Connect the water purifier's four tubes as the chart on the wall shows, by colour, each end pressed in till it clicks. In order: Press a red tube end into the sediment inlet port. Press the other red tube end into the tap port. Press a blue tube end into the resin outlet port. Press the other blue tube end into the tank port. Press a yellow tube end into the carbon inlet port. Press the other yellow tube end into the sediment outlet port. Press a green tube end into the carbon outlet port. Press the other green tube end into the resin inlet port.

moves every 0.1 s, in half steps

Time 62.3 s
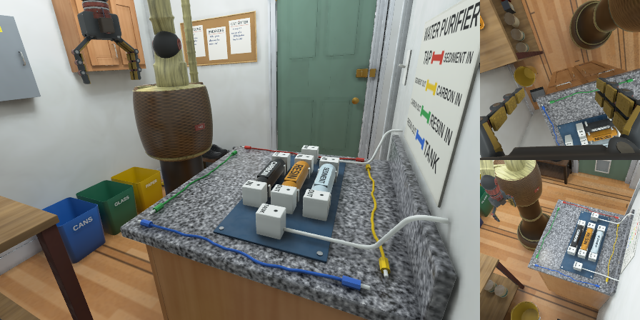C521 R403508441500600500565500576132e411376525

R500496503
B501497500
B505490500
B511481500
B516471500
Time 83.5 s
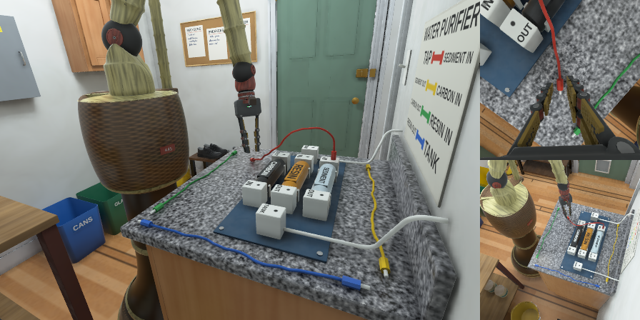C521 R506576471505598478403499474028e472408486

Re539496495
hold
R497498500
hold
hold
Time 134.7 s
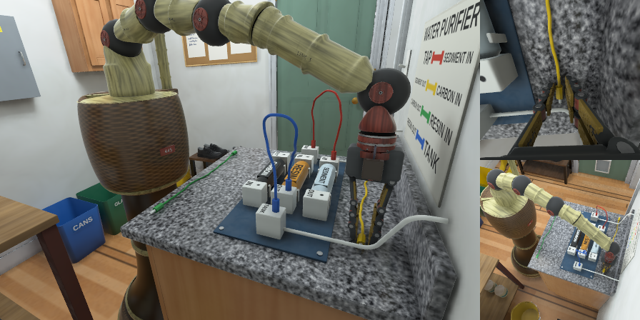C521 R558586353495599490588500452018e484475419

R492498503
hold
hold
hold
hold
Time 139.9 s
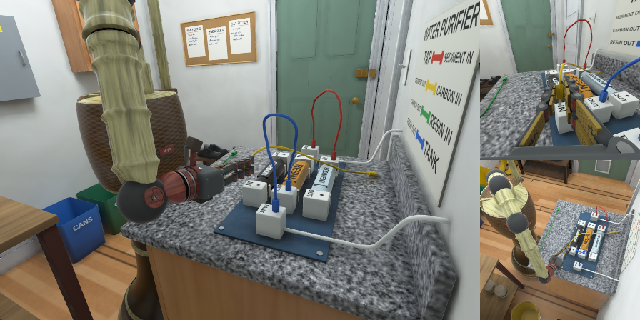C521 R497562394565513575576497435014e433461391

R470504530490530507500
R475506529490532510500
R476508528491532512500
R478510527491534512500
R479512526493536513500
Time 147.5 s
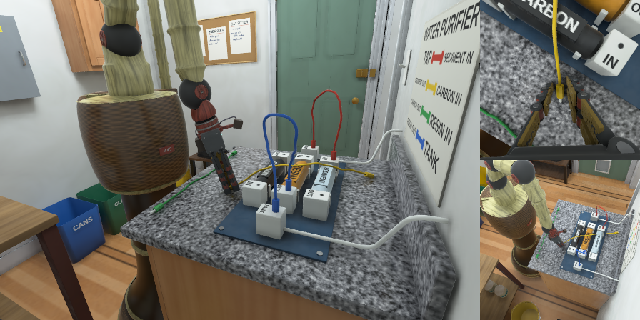C521 R486584413525597504515501401028e453415426

R501506502
hold
hold
R497498502499500498472
hold
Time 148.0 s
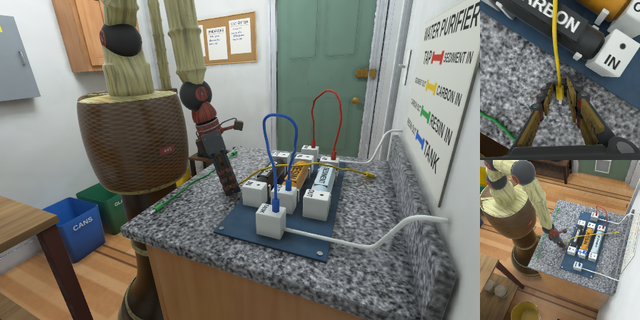C521 R487585413525597504515500401028e453416427

hold
hold
hold
hold
hold
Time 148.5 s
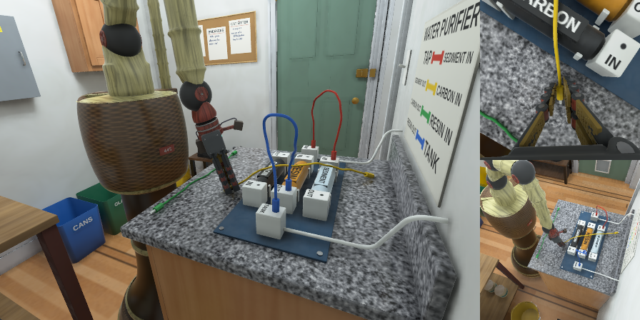C521 R487585413525597504515500401015e453416427

hold
hold
hold
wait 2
R496496501
hold
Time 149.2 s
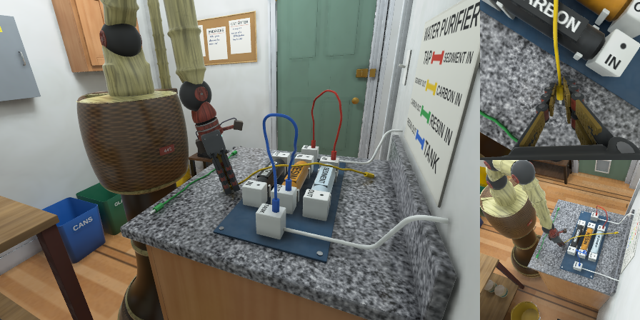C521 R487585413525597504515500401014e453416427

hold
hold
R499470498502500496500
R502442496501500489500
R506420485504496469500
R508422481509494453500
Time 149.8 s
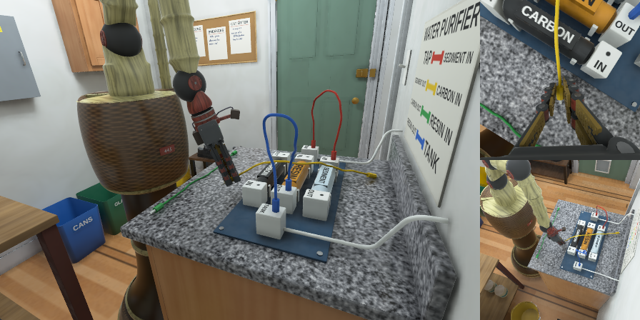C521 R488576412534594505516500401014e446409428

R511430474511492442500
R513446470513492437500
R519458468513492437500
R521466469514492436500
R521470469514492436500
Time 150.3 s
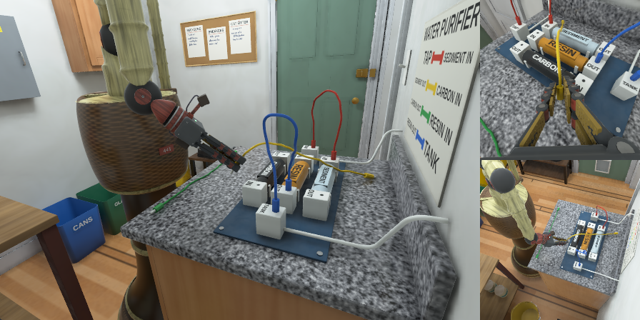C521 R493562404575563518523500403014e430417414

R520472470514492436500
R524478469514490439500
R529484468513490442500
R533494464513490455500
R532504466508492471500
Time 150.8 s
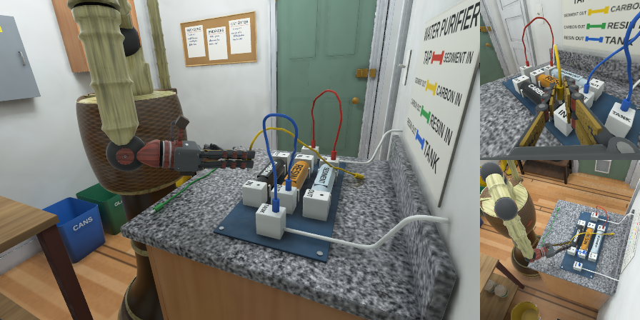C521 R500558395594517531531499405014e427444397

R525516476503496485500
R512522493
R503516500
hold
hold
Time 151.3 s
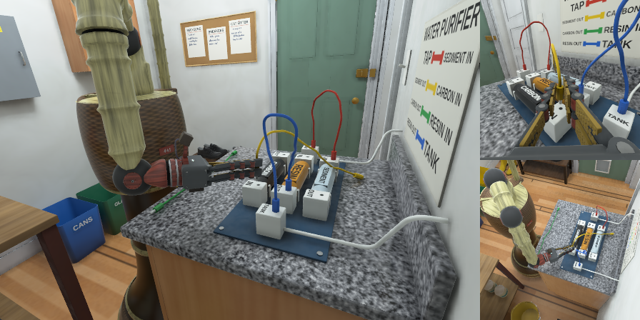C521 R503562391594511533533499406014e429453394

hold
hold
hold
R502498503
R504496505
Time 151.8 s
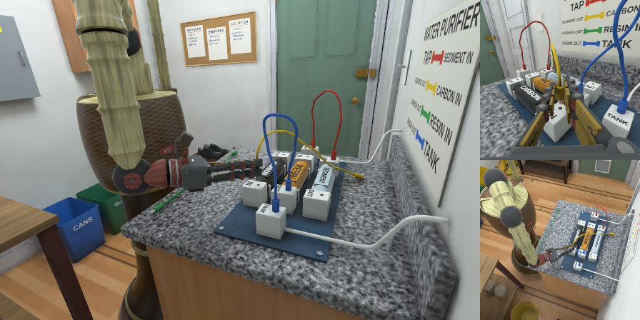C521 R503562391594511533533499406014e429453394

hold
hold
hold
R500504503
R501510504499498498500
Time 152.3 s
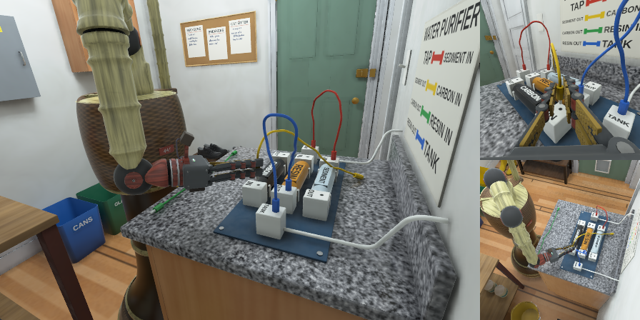C521 R504562391594511533533499406014e429454394

R499512506
R499508506499500498500
R500502503
R500498503
hold
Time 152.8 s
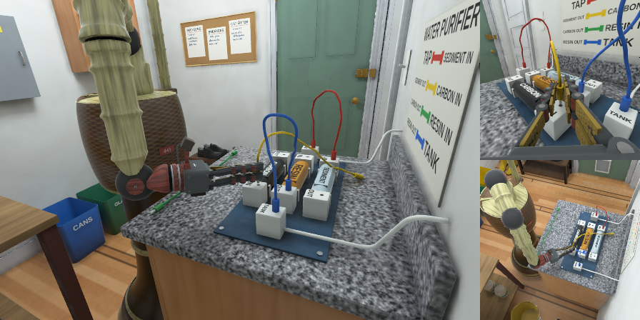C521 R504565392594510533534498406014e430456394

hold
R500498503
R501502502
R502504503
R501506504
R498508504
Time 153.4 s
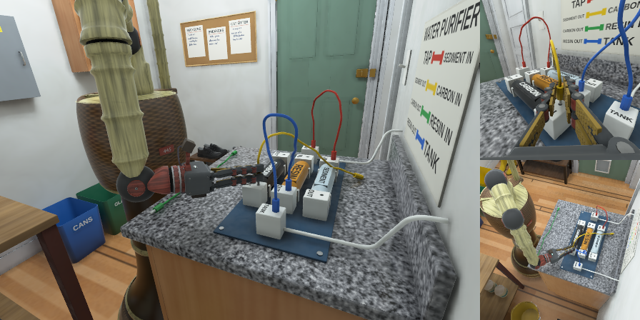C521 R504566392594510533534498406014e430458393

R498510504
R500506503
hold
hold
R500506503
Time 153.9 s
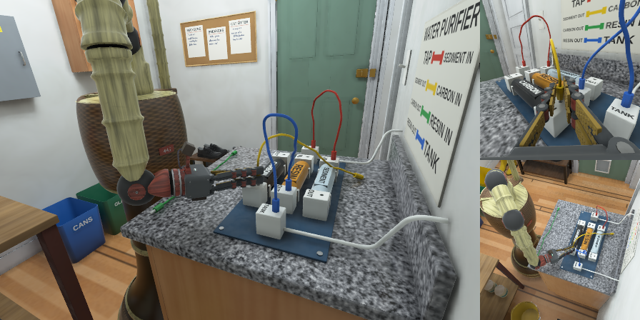C521 R504567392594509533534498406014e430459393

R500512503
R500514503
R500516503
R500518503
R500516503
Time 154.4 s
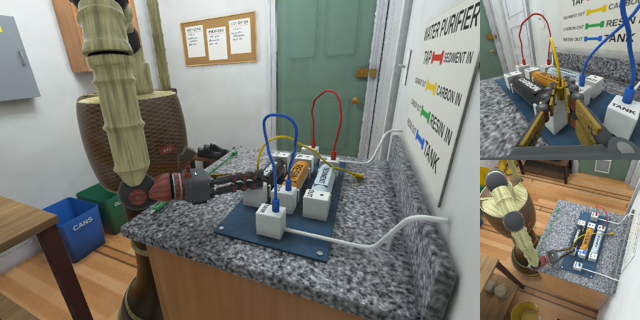C521 R504570392594508534534498406014e430463392

R500514503
hold
hold
hold
R501504504
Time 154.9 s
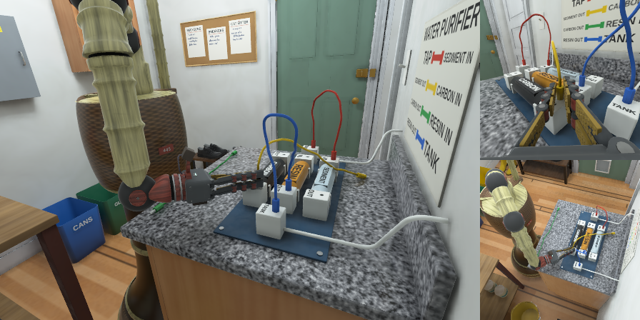C521 R504570392594508534534498406014e430463392

R501496504
R500494503
hold
hold
R498496504498500501510
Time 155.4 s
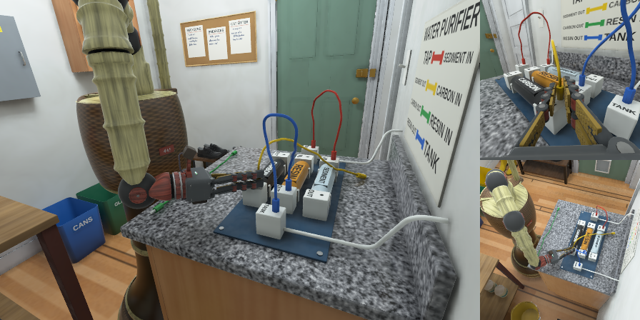C521 R504570392594510533534498406014e430461393

R500496503498500501514
hold
hold
R498498504
hold
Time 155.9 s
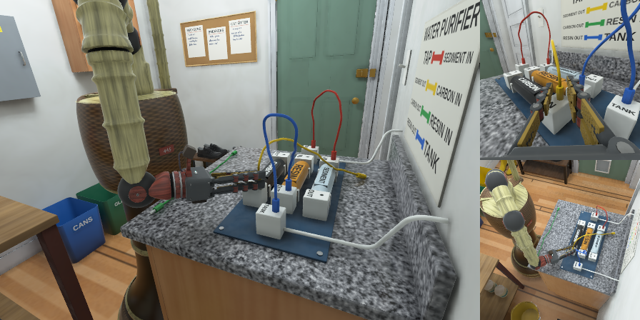C521 R504570392594511533534498406028e430461393

hold
hold
hold
R479498496
R460492490
R450468490498500504500
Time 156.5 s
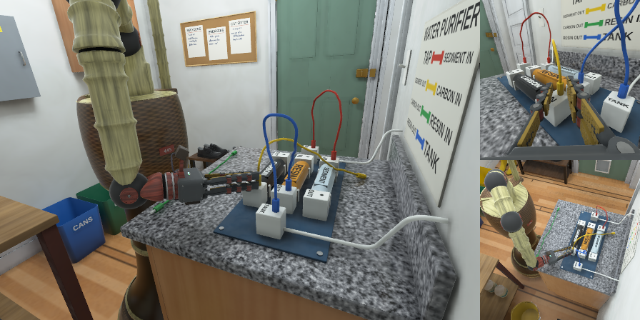C521 R499569390594511533533498406028e427461392

R455438497496500511500
R470414507493500520500
R489404519491500527500
R507404525488500534500
R516408528488498537500
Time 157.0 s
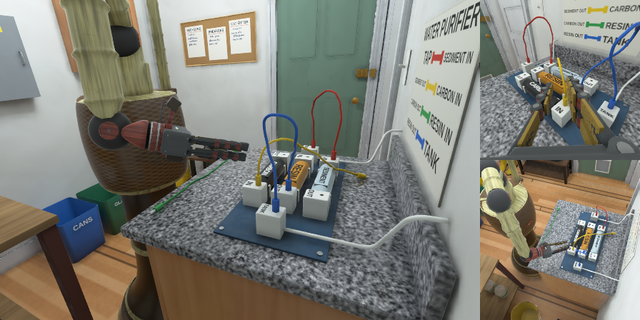C521 R494550392590530530532498405028e422429401

R523412530488498537500
R529416528486498538500
R536422530486498538500
R541428531488496540500
R547436535486488538500
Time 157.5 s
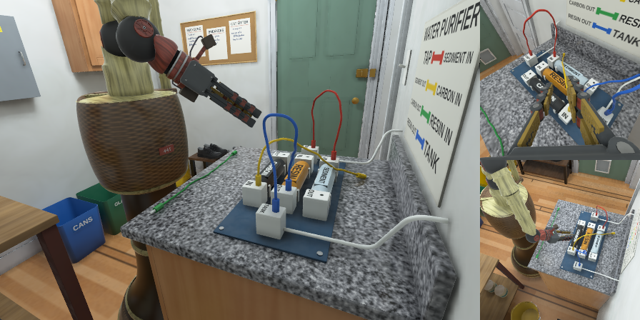C521 R503529400572565526535499406028e426396427

R553442533484476538500
R556450530482466536500
R559456525483458533500
R561466527480450530500
R561474527479444526500
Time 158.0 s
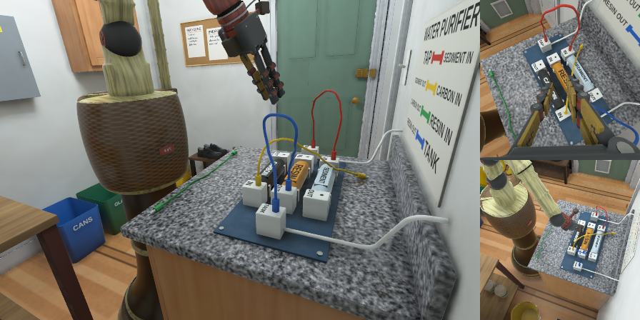C521 R518519408538587531566498424028e437386441

R563482527479438521500
R565488529479432519500
R566496527478426514500
R568504526477422510500
R569512525478420504500
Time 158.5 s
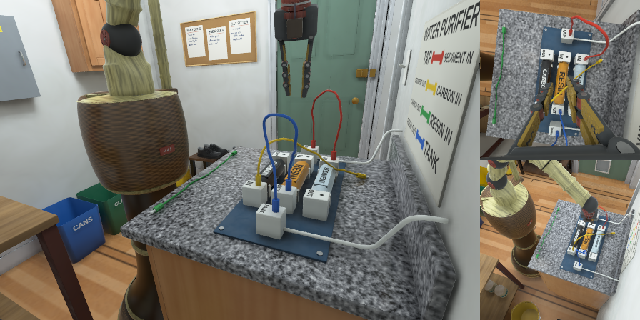C521 R536518414506596526598500480028e456393444

R569518525483416501500
R570524522487412500500
R571532521490410497500
R573538520495410496500
R570544519499410498500
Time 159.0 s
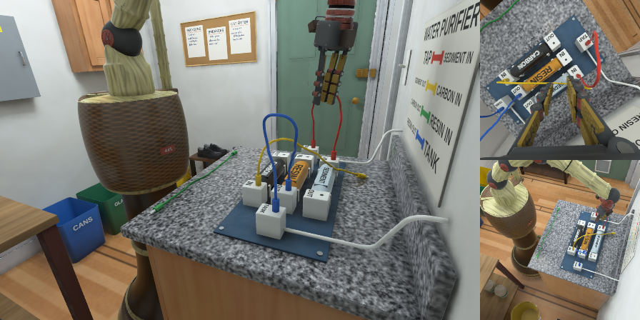C521 R556526420489598515583500556028e475408448

R569552518499410498500
R571558517499410498500
R569566515499412498500
R568570513499412498500
R564580511499414498500
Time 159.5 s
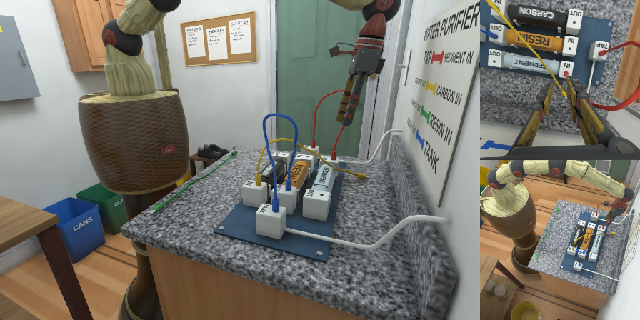C521 R575544424480598503516501599028e493432452

R563586510500416497500
R560598507500420497500
R554604504499428496500
R537598499498446497500
R520582497498466497500
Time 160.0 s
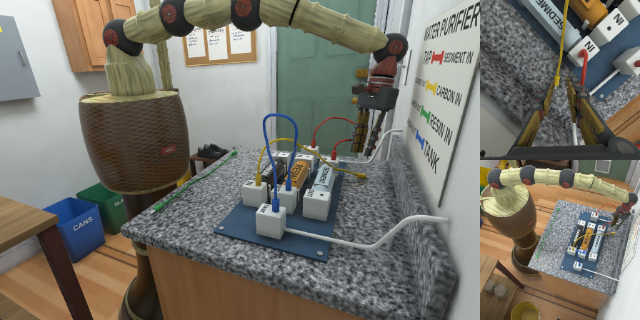C521 R590569425482598492457500590028e504464457

R504560495
R495538494499496496500
R492514496
hold
R493496500
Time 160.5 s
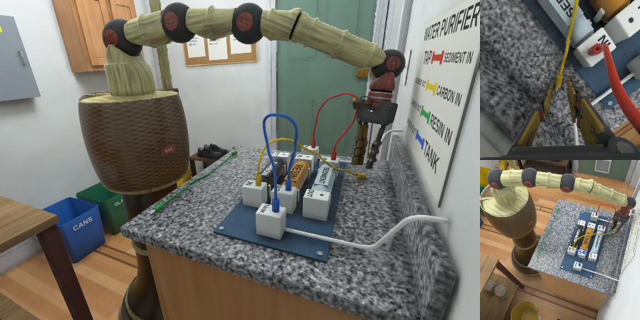C521 R590576424484598491453501588028e505473457

R493496500
hold
hold
R490494500
R487492500
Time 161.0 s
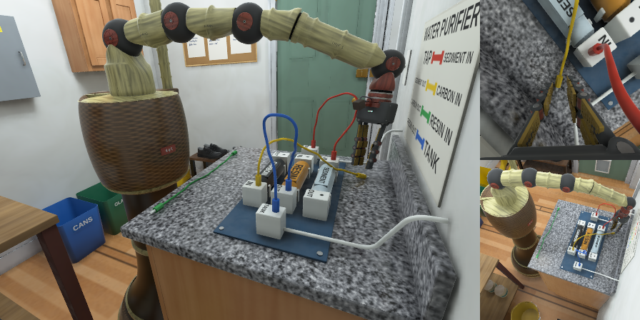C521 R590577424484598491453501588028e505472457

R484492499
hold
hold
hold
R492510496496514501500
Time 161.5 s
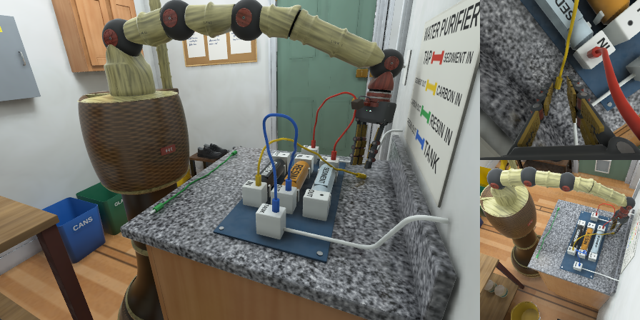C521 R589576424484598491453501589028e504470456

R488524491492526499500
R481534492493522500500
R481528492
R482520496
R483512498
